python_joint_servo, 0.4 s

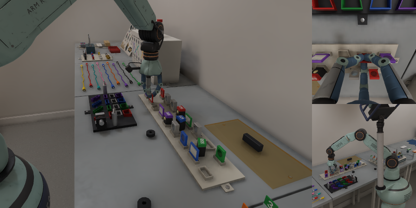R joints -38 43 80 -6 52 -17, 452 366 50, 0 0 -100, 52 86 0, 3, tips 0 -8 146, 6 3 146, -11 6 147. Torso joints 283. Base. Camera 185 -399 393, 32 84 -43, 94 -35 3
arm.servo_j([-0.665, 0.749, 1.392, -0.105, 0.904, -0.303])
arm.gripper.move(0.003)
arm.move_thumb(0.000, -0.008, 0.146)
arm.move_index(0.006, 0.003, 0.146)
arm.move_middle(-0.011, 0.006, 0.147)
torso.move(0.283)
base.move(0.000, 0.000, 0.000)

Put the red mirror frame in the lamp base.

arm.servo_j([-0.676, 0.659, 1.398, -0.104, 0.985, -0.249])
arm.gripper.move(0.000)
arm.move_thumb(0.000, -0.004, 0.144)
arm.move_index(0.000, 0.000, 0.143)
arm.move_middle(-0.003, 0.001, 0.143)
